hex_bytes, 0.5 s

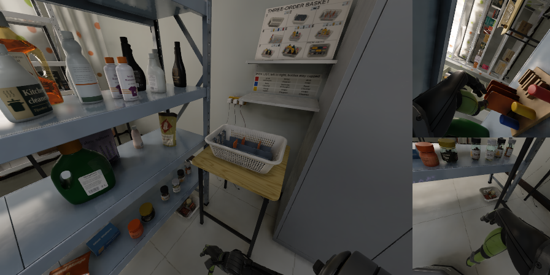R -4 844 280, -40 89 -22, -25 13 96, 96, tips 15 -10 124, 21 99 126, 4 103 125, -13 104 121, -28 103 103. L -873 378 114, -68 73 -10, 62 50 -60, 12, tips 15 -33 124, 24 -60 126, 6 -61 126, -10 -40 66, -22 -39 59. Base. Head -29 29. Camera 1287, 0 48 88, 100 0 0

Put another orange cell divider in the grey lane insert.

8008008008008008000008008008008008008008008008008008008008008008007EC7EE8E168A8238C6E0C800800800800800800800800800800800800800800800800800800800800
